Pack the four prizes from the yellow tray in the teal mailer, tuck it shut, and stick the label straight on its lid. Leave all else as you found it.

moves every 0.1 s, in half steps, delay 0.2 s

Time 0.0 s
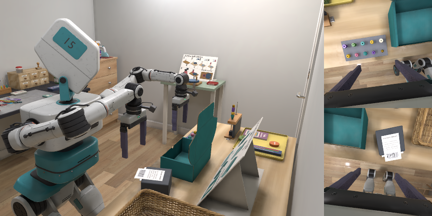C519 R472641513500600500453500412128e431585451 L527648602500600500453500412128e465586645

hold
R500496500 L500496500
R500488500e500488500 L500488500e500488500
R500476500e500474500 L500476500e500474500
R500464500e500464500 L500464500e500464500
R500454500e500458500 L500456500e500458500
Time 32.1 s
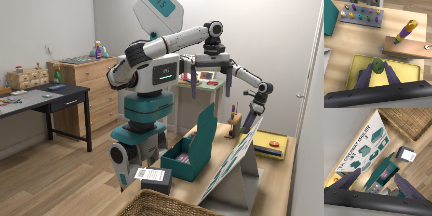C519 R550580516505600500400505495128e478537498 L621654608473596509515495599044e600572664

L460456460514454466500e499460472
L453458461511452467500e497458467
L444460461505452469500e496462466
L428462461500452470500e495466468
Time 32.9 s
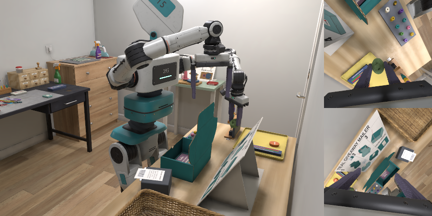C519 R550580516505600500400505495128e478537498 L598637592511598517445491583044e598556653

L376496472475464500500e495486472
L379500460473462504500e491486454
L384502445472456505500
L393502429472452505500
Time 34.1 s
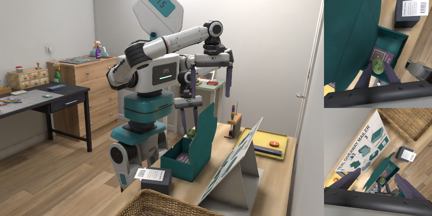C519 R550580516505600500400505495128e478537498 L536636549514597480401512490044e582553610

L486544429486470509500e466532461
L504562454490484506500
L518580475495494502500
L521586486
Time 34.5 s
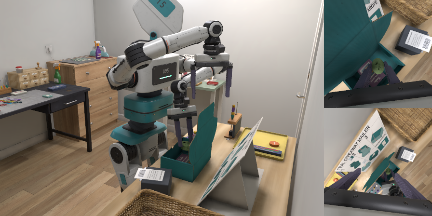C519 R550580516505600500400505495128e478537498 L529644529514595473409502459044e572560598

L516580491
L512564495e498534499
L508548498e498524499
L506532497e496516498
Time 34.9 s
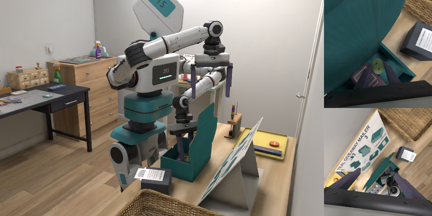C519 R550580516505600500400505495128e478537498 L532661525514595471410500456044e571571596

L503524499500500500522
L501512498
hold
L500500500
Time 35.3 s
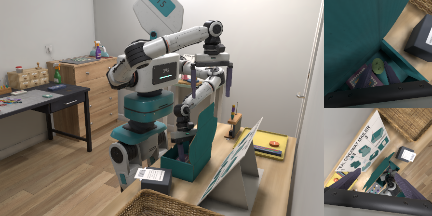C519 R550580516505600500400505494128e478536498 L534669524514595471410500456044e570575595

hold
hold
hold
hold
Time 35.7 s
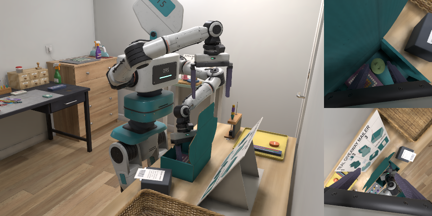C519 R550580516505600500400505495128e478536498 L534670524514595471410500456066e570576595

L496468503
L491432504
L485404508
L483394511e506434510
L486410517502498501500
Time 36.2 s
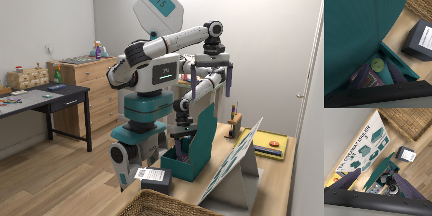C519 R550580516505600500400505495128e478536498 L532660525514594471410500456066e571572596

L496436528
L521460554504494505500
L545476581506488506500
L563490598508486506500e563482577
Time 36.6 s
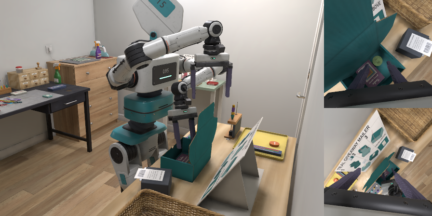C519 R550580516505600500400505495128e478537498 L531642530514595471411500455066e573560599

L570500606510486507503e566486592
L575508610511486506500e562498599
L579514611511484506500e556502607
L584516606511484506500e548504614
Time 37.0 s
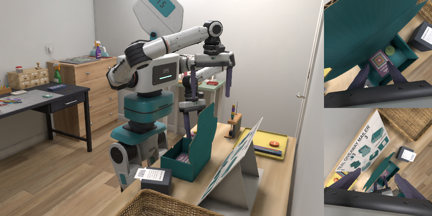C519 R550580516505600500400505495128e478537498 L544640552512597477416498446066e587557615

L586516601512486504500e536506615
L593518593510486503500e524508615
L601520586509484500500
L609520577509484500500
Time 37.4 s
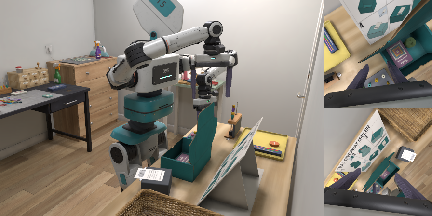C519 R550580516505600500400505495128e478537498 L562643574510598485422499438069e597558640

L615520564508486498500
L621520549507488495500
L626520536506488494503e495506543
L631522523504488493500
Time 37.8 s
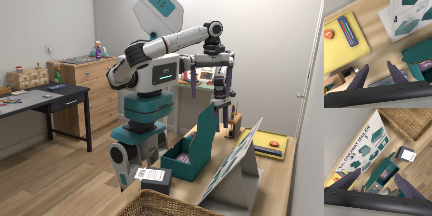C519 R550580516505600500400505495128e478537498 L586647590512599491429502429069e599561664

L632520512503486490500
L631522509501482489500
L631520509497478489500
L633520510492474489500e503514490
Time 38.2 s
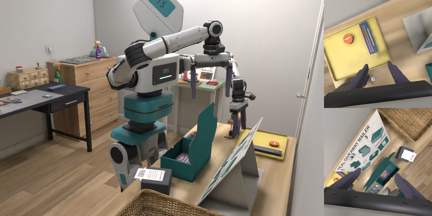C519 R550580516505600500400505495128e478537498 L615652595517598495437507423072e598564670

L633520510491468488503e504516484
L631522509488462489500e504518475
L626520511486460488500
L604514508488466489500
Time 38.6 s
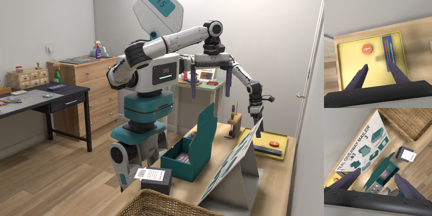C519 R550580516505600500400505494128e478537498 L643657598524597495456506411075e599567668

L576510507489474492500
L539506498491484495500
L514502496
hold
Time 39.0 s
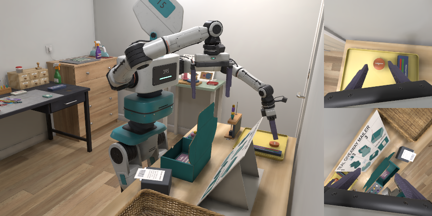C519 R550580516505600500400505495128e478537498 L663660600531595493477500403075e600572662

hold
hold
hold
L497522496500502500500
L496542495
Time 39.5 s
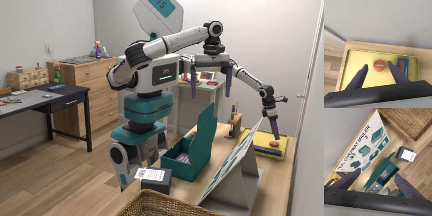C519 R550580516505600500400505495128e478537498 L664660600532595493479500402075e600572662

L497546496
L501538498
L501530498
L500524500
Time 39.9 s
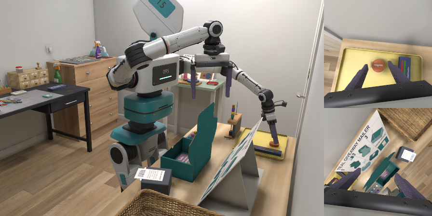C519 R550580516505600500400505495128e478537498 L663667599531595493478500403075e600576660

hold
L500504500
hold
L500500500500500500469
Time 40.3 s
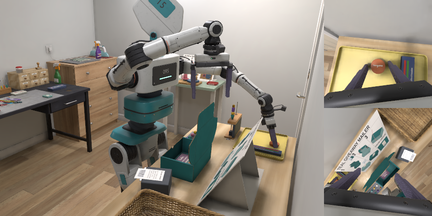C519 R550580516505600500400505495128e478537498 L664672599531595493478500403075e600579659

hold
hold
hold
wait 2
L500486500
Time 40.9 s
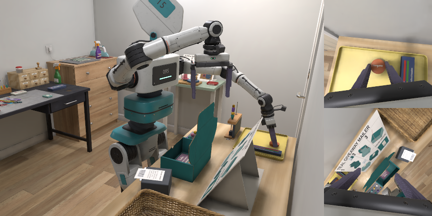C519 R550580516505600500400505495128e478537498 L664672599531595492478500403052e600579659

L500464500e501476507
L500448500500500500490e501470512
L500442500e501470512
L499456502
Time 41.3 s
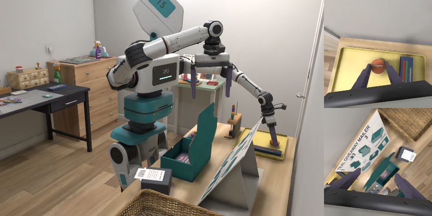C519 R550580516505600500400505494128e478537498 L664668599532595492478500403052e600576660

L500478500
hold
hold
hold
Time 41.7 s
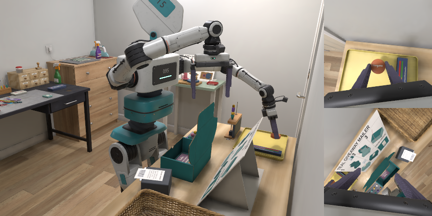C519 R550580516505600500400505495128e478537498 L664659599531595493478500403052e600572662

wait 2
L469494499503502499500
L436488497504504497500
L407480495504504497500
L386478493504504500500
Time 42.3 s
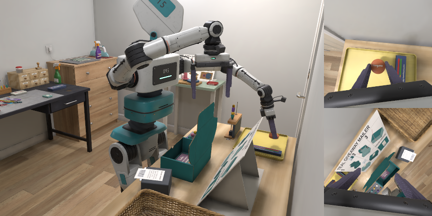C519 R551580516505600500400505495128e478537498 L659659599532595493477501403052e600571663

L378478491506506501500e495474522
L376480490506506501500e497476505
L373480491504504500500e498480499
L373480491504506502500e499482493
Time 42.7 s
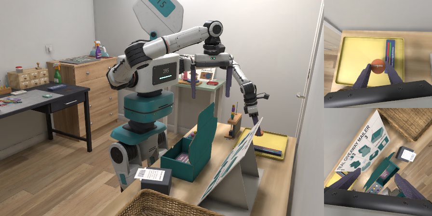C519 R550580516505600500400505495128e478537498 L634654597533594495473504404052e599566670

L374482489503506504500
L373484486503506504500
L373484482503506504500
L374486477500506504500
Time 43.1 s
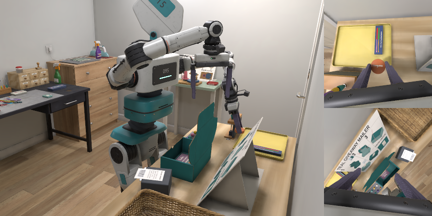C519 R550580516505600500400505495128e478537498 L607650594533594495469506405052e598562669

L373488470499508506500e501486423
L377486459497508505500e496484407
L384484445498508504500e487490389
L391486432498508504500e475494378
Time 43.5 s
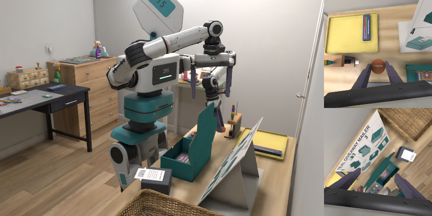C519 R550580516505600500400505494128e478537498 L580646589531595493464505407052e599560656

L403486418496508503500e463496378
L412486410496508500500e457496386
L420490400496508500500e449500393
L426498397496508500500
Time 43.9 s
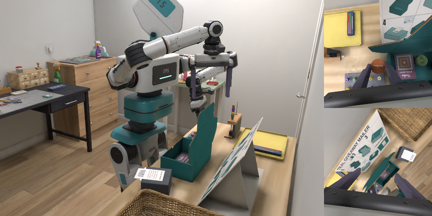C519 R550580516505600500400505495128e478537498 L557643573529595490459503409052e594558629

L442512410496508500500
L464526428496506500500
L491548454
L510568473497502501500
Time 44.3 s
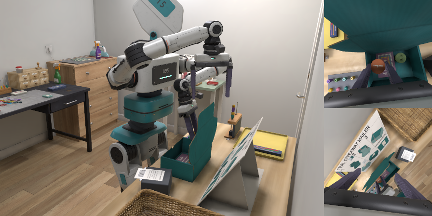C519 R550580516505600500400505495128e478537498 L542644553529595486454501411052e582560607

L517580484e500540496
L516580491
L513564493
L511548497
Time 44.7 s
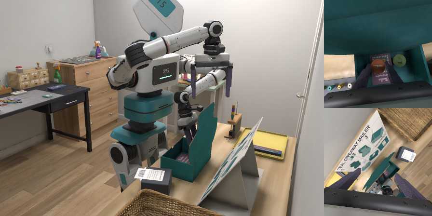C519 R550580516505600500400505494128e478537498 L544659547529595485453500412052e579568603

L507534499
L503524499500500500511
L503512499
hold
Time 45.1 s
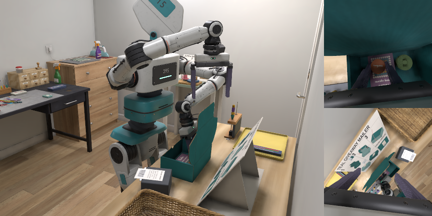C519 R550580516505600500400505495128e478537498 L546669546529595485453500412052e578575602

hold
L500500500
hold
hold
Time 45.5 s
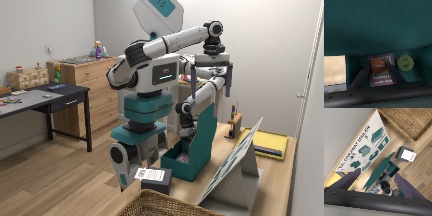C519 R550580516505600500400505495128e478537498 L546670546529595485453500412063e578576602

hold
L495468502
Re500500500 L488432505e504456505
L484404509e503442504
L481396515e504438509
L489414524501500503500e512448520
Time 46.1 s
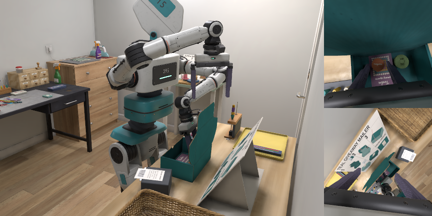C519 R550580516505600500400505495128e478537498 L544660547529595485453500412063e579572603

L505442537503502504500
L534464564503502506500
L559478589504502509500
L573490601505504512500
